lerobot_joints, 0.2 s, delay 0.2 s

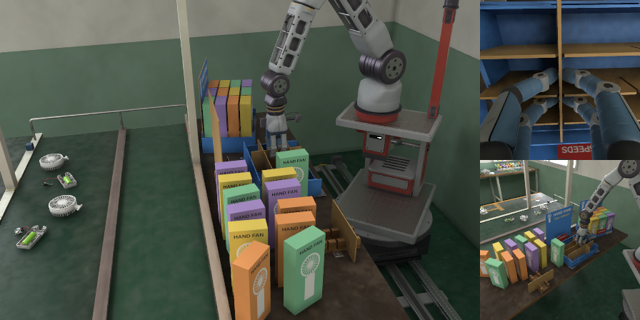R joints 33 32 123 5 24 -77, 677 -238 72, 2 3 -100, 76 65 3, 2, tips 18 -9 147, 18 9 146, -18 9 146, -18 -9 146. Torso joints 381. Base. Camera 1988 414 834, -75 -46 -47, -50 86 -4
{"j1.pos": 32.8, "j2.pos": 32.0, "j3.pos": 123.5, "j4.pos": 4.8, "j5.pos": 24.4, "j6.pos": -77.5, "grip.pos": 2, "thumb_x.pos": 18.4, "thumb_y.pos": -8.8, "thumb_z.pos": 146.5, "index_x.pos": 18.4, "index_y.pos": 9.1, "index_z.pos": 146.2, "middle_x.pos": -18.4, "middle_y.pos": 8.8, "middle_z.pos": 146.1, "ring_x.pos": -18.4, "ring_y.pos": -9.1, "ring_z.pos": 146.4, "t1.pos": 380.5, "forward.pos": 0.0, "left.pos": 0.0, "turn_left.pos": 0.0}

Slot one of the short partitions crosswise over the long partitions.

{"j1.pos": 32.8, "j2.pos": 30.1, "j3.pos": 123.5, "j4.pos": 4.5, "j5.pos": 26.2, "j6.pos": -77.1, "grip.pos": 8, "thumb_x.pos": 18.4, "thumb_y.pos": -12.8, "thumb_z.pos": 145.7, "index_x.pos": 18.4, "index_y.pos": 13.5, "index_z.pos": 145.7, "middle_x.pos": -18.4, "middle_y.pos": 12.7, "middle_z.pos": 145.8, "ring_x.pos": -18.4, "ring_y.pos": -13.6, "ring_z.pos": 145.9, "t1.pos": 380.6, "forward.pos": 0.0, "left.pos": 0.0, "turn_left.pos": 0.0}
